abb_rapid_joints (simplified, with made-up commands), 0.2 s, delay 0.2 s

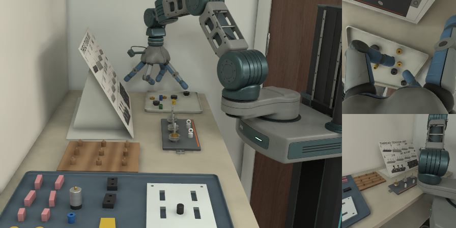R joints -13 88 39 76 2 66 58, 338 -411 55, -2 1 -100, -69 -72 0, 31, tips 0 -25 128, 124 0 138, 0 25 128, -124 0 138. Torso joints 548. Base. Camera 873 1170 504, -34 -89 -32, -94 34 4
MoveAbsJ [-13.1,88.0,38.8,75.6,1.6,66.5,57.5], v10, fine, tool0;
g_MoveTo 31.0;
Set_thumb [0.0,-25.0,127.8];
Set_index [124.4,0.0,137.7];
Set_middle [0.0,25.0,127.7];
Set_ring [-124.2,0.0,137.9];
Set_torso [548.3];
Set_base [0.0,0.0,0.0];

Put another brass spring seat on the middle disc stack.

MoveAbsJ [-13.5,88.3,39.5,76.4,1.4,64.9,57.8], v20, fine, tool0;
g_MoveTo 31.1;
Set_thumb [0.0,-25.7,127.6];
Set_index [124.9,0.0,137.3];
Set_ring [-124.2,0.0,138.0];
Set_base [0.1,0.0,0.0];
